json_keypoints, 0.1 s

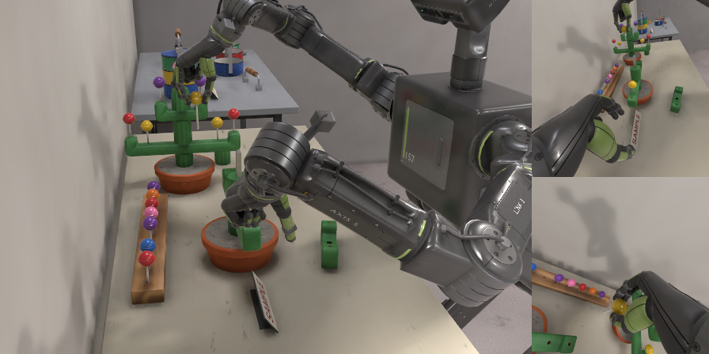R 508 -277 308, 0 -3 -100, 91 -40 1, 21, tips 15 27 124, 24 61 126, 6 65 125, -10 42 60, -22 41 54. L 490 178 221, -37 -17 -91, -40 92 -1, 58, tips 15 -10 125, 24 -84 126, 6 -83 125, -10 -40 66, -21 -40 59. Base. Camera 754 917 640, -30 -87 -40, -95 32 0
{"right": {"points": [508.0, -273.0, 427.5, 488.9, -268.5, 307.4, 526.5, -285.1, 307.8], "thumb": [14.9, 27.0, 124.4], "index": [23.7, 61.2, 125.8], "middle": [5.8, 65.2, 124.8], "ring": [-9.6, 41.6, 60.1], "little": [-21.5, 40.7, 54.2]}, "left": {"points": [534.5, 199.1, 330.7, 474.1, 214.1, 220.9, 505.6, 142.6, 221.6], "thumb": [14.6, -10.3, 124.8], "index": [23.6, -83.7, 125.6], "middle": [6.1, -83.3, 125.4], "ring": [-9.6, -40.1, 65.9], "little": [-21.0, -39.5, 59.3]}, "base": [0.0, 0.0, 0.000]}

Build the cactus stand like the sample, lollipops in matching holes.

{"right": {"points": [478.1, -233.3, 417.3, 464.8, -233.7, 297.4, 489.4, -241.3, 297.5], "thumb": [15.9, 33.5, 123.2], "index": [23.3, 56.9, 124.5], "middle": [5.8, 64.1, 124.4], "ring": [-9.6, 41.6, 60.7], "little": [-21.3, 40.6, 54.3]}, "left": {"points": [534.3, 199.2, 330.6, 474.0, 214.2, 220.8, 505.4, 142.8, 221.5], "thumb": [14.6, -10.5, 124.8], "index": [23.6, -83.8, 125.6], "middle": [6.0, -83.9, 125.4], "ring": [-9.7, -40.0, 65.9], "little": [-20.7, -39.7, 59.3]}, "base": [-0.1, 0.0, 0.000]}
